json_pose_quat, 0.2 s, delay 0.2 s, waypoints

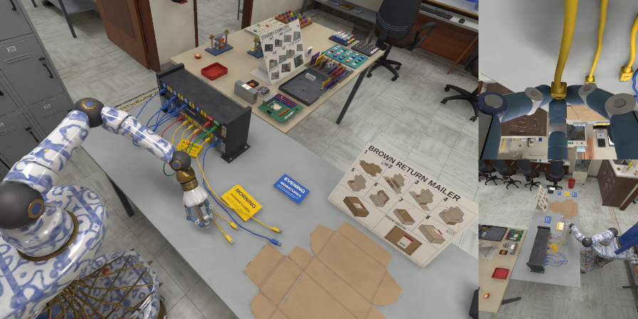R 445 -261 61, -14 -62 -77, 76 -56 32, 6, tips 0 -14 145, 12 8 145, -5 2 145. Base. Camera 166 -582 944, 52 38 -77, 67 -74 8
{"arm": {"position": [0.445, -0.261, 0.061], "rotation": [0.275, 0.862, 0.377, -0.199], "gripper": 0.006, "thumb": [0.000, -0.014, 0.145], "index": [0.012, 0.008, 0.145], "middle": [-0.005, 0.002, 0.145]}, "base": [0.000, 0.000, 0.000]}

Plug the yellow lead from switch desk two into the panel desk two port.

{"arm": {"position": [0.396, -0.196, 0.076], "rotation": [0.278, 0.858, 0.383, -0.200], "gripper": 0.000, "thumb": [0.000, -0.002, 0.139], "index": [-0.001, -0.004, 0.136], "middle": [0.007, -0.004, 0.137]}}
